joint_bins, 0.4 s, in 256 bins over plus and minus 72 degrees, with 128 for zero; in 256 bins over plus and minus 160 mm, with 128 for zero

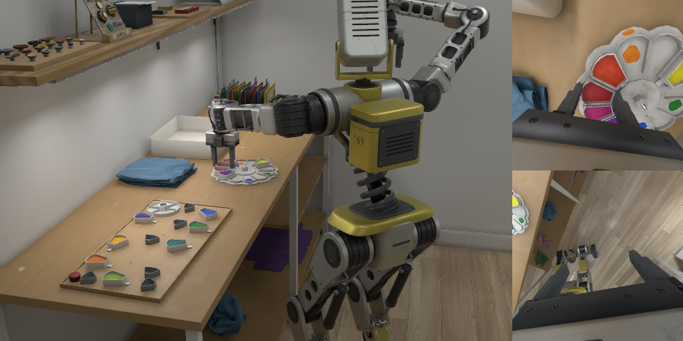R joints -7 127 31 106 -48 97 -149, 340 -318 1154, 0 0 -100, 0 -100 0, 110. L joints 78 13 -86 37 82 -81 -23, 606 175 810, 0 0 -100, -73 -68 0, 55. Torso joints 374. Base. Camera -1305 1032 1588, 83 -43 -36, -47 -88 -2

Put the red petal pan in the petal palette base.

128 128 128 128 128 128 128 255 128 128 128 129 128 127 129 162 128 128 128 128
